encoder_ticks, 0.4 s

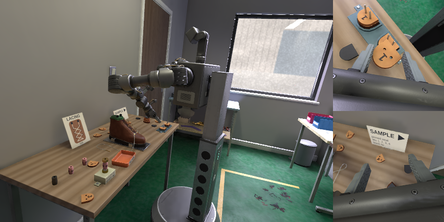R joints 103 29 -109 116 -43 -24 -50, 578 -72 257, 51 43 -74, 64 -76 0, 76. L joints 78 24 -110 111 -38 11 -133, 332 10 90, -42 -55 -72, -80 60 0, 57. Torso joints 804. Base. Camera -401 1191 544, 47 -84 -26, -85 -51 9
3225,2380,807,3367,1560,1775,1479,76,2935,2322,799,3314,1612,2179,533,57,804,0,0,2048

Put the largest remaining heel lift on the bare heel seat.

3225,2381,807,3367,1561,1775,1478,76,2932,2312,798,3309,1611,2178,530,49,804,0,0,2048
